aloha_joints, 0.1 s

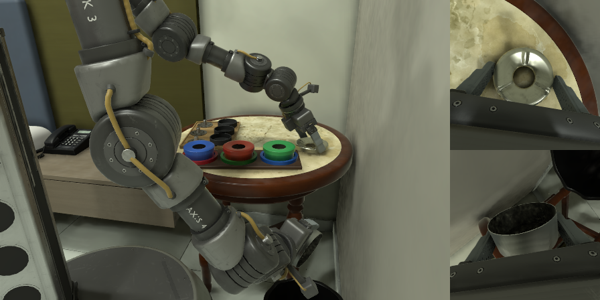R joints 2 2 23 38 -46 4 72, 439 -201 49, 74 47 -48, -56 4 -83, 91. L joints 36 -2 -46 42 -9 -45 -135, 654 57 164, 49 -7 -87, -15 -99 0, 98. Torso joints 663. Base. Camera 56 -697 532, 36 85 -38, 91 -40 -4
[0.636, -0.042, -0.807, 0.727, -0.151, -0.782, -2.357, 0.89, 0.037, 0.030, 0.397, 0.668, -0.812, 0.073, 1.252, 0.83, 0.663, 0.000, 0.000, 0.000]

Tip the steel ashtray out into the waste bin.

[0.643, -0.052, -0.812, 0.689, -0.145, -0.755, -2.359, 1.00, 0.061, -0.012, 0.582, 0.631, -0.887, -0.036, 1.614, 0.74, 0.663, 0.000, 0.000, 0.000]
